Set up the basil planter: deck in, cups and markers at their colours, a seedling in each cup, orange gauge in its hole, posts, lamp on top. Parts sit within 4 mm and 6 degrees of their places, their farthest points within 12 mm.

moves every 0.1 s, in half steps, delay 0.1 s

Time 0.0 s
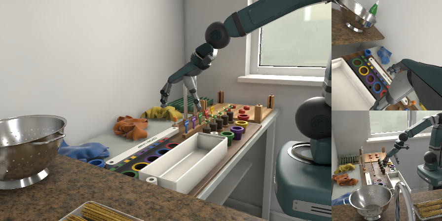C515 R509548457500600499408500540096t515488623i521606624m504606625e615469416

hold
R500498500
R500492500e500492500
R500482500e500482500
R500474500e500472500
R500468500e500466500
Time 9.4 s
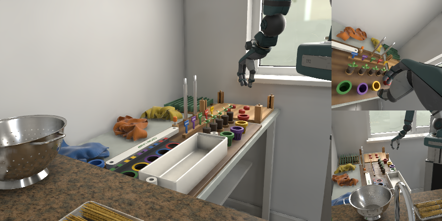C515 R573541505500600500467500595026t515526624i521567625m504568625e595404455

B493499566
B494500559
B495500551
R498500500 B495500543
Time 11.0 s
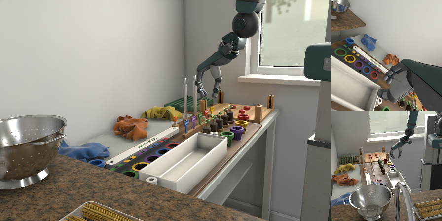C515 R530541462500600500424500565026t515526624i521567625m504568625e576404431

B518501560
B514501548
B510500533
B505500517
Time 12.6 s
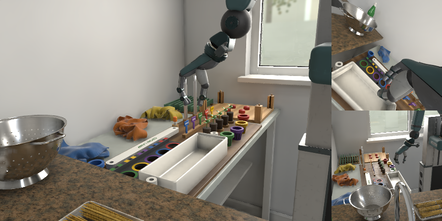C515 R518541439500600500414500550026t515526624i521567625m504568625e567404415

E399519
E434512
hold
hold
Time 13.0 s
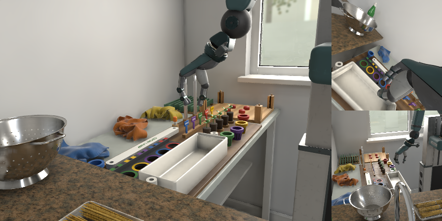C515 R518541439500600500413500550026t515526624i521567625m504568625e567404415

hold
hold
hold
hold
R486514511
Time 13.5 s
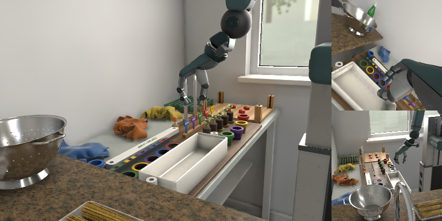C515 R518541439500600500413500550026t515526624i521567625m504568625e567404415

R468530522500502500500
R450548535
R439558543500502500500
R434564548500504500500
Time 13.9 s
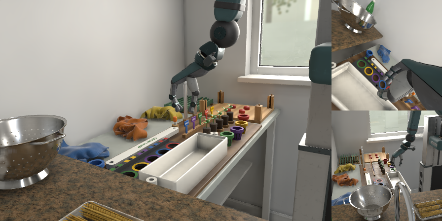C515 R510548445500600500414500551026t515526624i521567625m504568625e561410419

R432564549
R431566549501502502500
R431566549501502502500
R432566551499504503500
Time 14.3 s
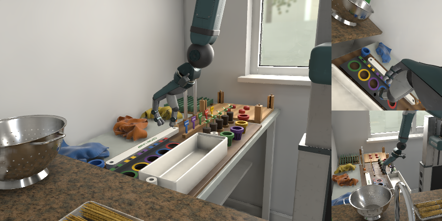C515 R495562455500600499415500553026t515526624i521567625m504568625e548424427

R432564551
R434562548501502502500
R441558544501502502500
R455544535
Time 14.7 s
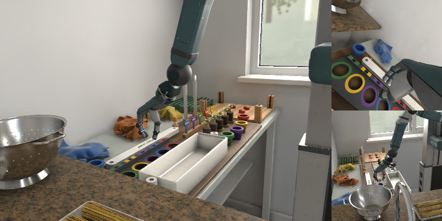C515 R481576465500600499416500554026t515526624i521567625m504568625e540441433

R468530525
R484514512
hold
R500500500
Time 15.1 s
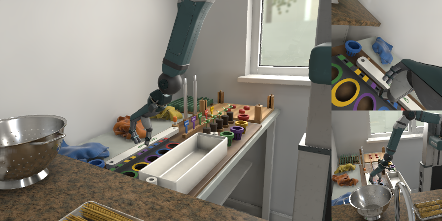C515 R475581470499600499416500555026t515526624i521567625m504568625e537451436

hold
R500502500
R499516498
R499532498
R497538499
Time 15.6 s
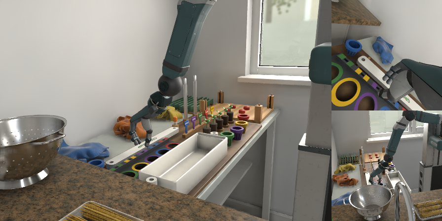C515 R475584470499600499416500555026t515526624i521567625m504568625e537452436

R497534499t500505500i500495500m500495500
R499528498
R502522499t500505500i500495500m500494500
R502514499t500505500i500494500m500494500
